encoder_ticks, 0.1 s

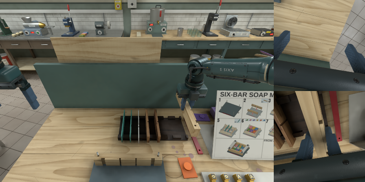R joints 101 30 -120 69 -71 71 33, 574 -230 161, 0 0 -100, 0 -100 0, 24. L joints 133 68 -124 103 -74 93 -149, 423 371 314, 1 0 -100, 0 100 0, 110. Torso joints 503. Base. Head 0 36. Camera 119 0 587, 81 0 -59, 0 -100 0
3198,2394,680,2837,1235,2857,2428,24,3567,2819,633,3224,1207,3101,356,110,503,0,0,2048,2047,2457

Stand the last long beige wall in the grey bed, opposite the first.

3204,2400,679,2851,1233,2856,2435,0,3572,2826,633,3232,1206,3105,359,110,504,-27,0,2048,2047,2457
